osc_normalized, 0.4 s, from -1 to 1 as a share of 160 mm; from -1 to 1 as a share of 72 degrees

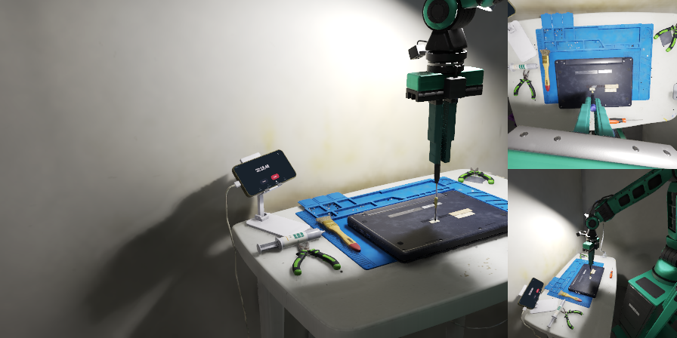R 522 404 168, 2 2 -100, 56 -83 0, 9. Camera -418 359 460, 86 41 -31, 41 -91 -8

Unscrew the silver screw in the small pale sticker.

[0.001, 0.004, 0.067, -0.002, 0.004, 0.016, 1.00]
